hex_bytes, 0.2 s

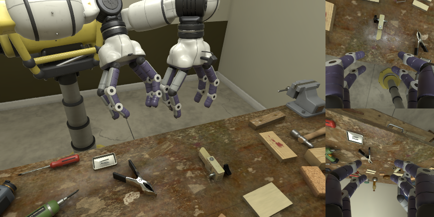R -72 425 603, 31 84 -44, 78 4 62, 110, tips 29 -74 235, 29 62 235, -29 51 234, -29 -62 235. L 114 442 652, 7 98 -16, -85 -3 -53, 113, tips 29 74 235, 29 -64 235, -29 -64 235, -29 57 235. Camera 1534, 2 58 81, 100 -4 0

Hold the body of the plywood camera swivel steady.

7459909788356DD82F8BE8008558008007A28008007317FC80085E800A088198E57EB86A87787E8007B980080085E80080085E800800744806
